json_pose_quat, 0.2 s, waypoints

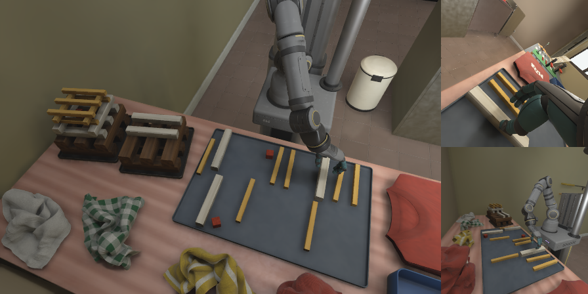R 365 187 65, 0 0 -100, 1 100 0, 37, tips 13 14 104, 18 64 105, 4 64 105. Base. Camera 904 56 790, -56 -23 -80, -34 94 -3
{"arm": {"position": [0.365, 0.187, 0.065], "rotation": [0.001, 0.003, 1.000, 0.001], "gripper": 0.037, "thumb": [0.013, 0.014, 0.104], "index": [0.018, 0.064, 0.105], "middle": [0.004, 0.064, 0.105]}, "base": [0.000, 0.000, 0.000]}

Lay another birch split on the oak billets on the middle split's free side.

{"arm": {"position": [0.372, 0.184, 0.040], "rotation": [0.001, 0.004, 1.000, 0.003], "thumb": [0.012, 0.014, 0.104]}, "base": [0.001, 0.000, 0.000]}
